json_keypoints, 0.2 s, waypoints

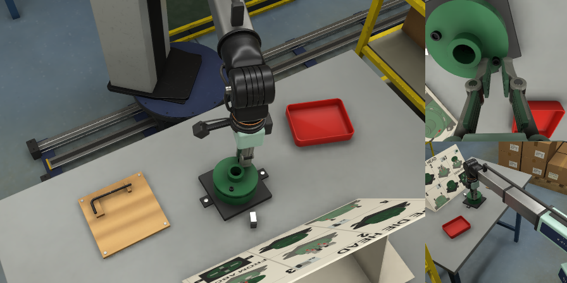R 397 -773 74, 0 0 -100, -44 90 0, 14. Base. Camera 461 -1328 944, -13 55 -83, 97 24 1
{"arm": {"points": [396.8, -773.8, 194.5, 404.6, -788.8, 74.5, 389.7, -758.2, 74.5]}, "base": [0.0, 0.0, 0.000]}

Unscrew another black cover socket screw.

{"arm": {"points": [397.1, -775.9, 194.5, 400.6, -792.3, 74.4, 394.8, -758.8, 74.5]}, "base": [0.1, 0.1, 0.000]}
